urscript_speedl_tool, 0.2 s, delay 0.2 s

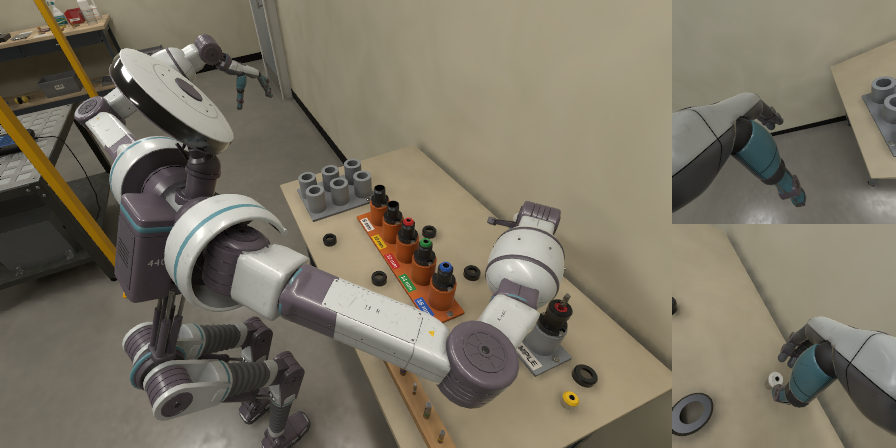R 467 854 757, 0 100 0, 48 0 88, 43, tips 21 27 153, 34 90 155, 9 90 155. L -395 586 1423, 0 100 0, -75 0 -66, 119, tips 22 14 152, 30 -130 154, 6 -130 154. Camera 916, -7 68 73, 99 10 0

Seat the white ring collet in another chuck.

speedl(in_tool([0.001, 0.001, 0.021, 0.00, 0.00, 0.00]), a=5) # right
rq_move(175) # right
set_thumb([0.000, 0.003, 0.000]) # right
set_index([0.000, -0.006, 0.000]) # right
set_middle([0.000, -0.015, 0.000]) # right
speedl(in_tool([0.000, -0.001, 0.000, 0.00, 0.00, 0.00]), a=5) # left
rq_move(0) # left
set_thumb([0.000, 0.000, 0.000]) # left
set_index([0.000, 0.000, 0.000]) # left
set_middle([0.000, 0.000, 0.000]) # left
